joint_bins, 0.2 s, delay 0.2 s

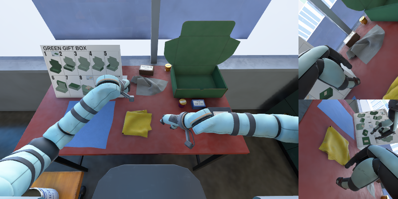R joints 43 54 -75 126 39 -54 45, 345 -84 902, 16 -1 -99, 49 87 7, 15, tips 13 20 104, 12 59 105, 5 36 62. L joints 30 25 -33 107 42 -94 65, 494 106 951, 9 -2 -100, -98 18 -9, 14, tips 13 -21 105, 13 -58 105, 5 -36 62. Torso joints 344. Base. Head 0 52. Camera 87 -1 1464, 58 0 -81, 0 -100 0

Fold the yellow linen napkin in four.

119 128 138 130 124 112 151 49 128 128 128 128 128 128 128 128 128 127 116 119 117 115 131 134 43 128 128 128 128 128 128 128 128 128 128 128 128 128 128 128
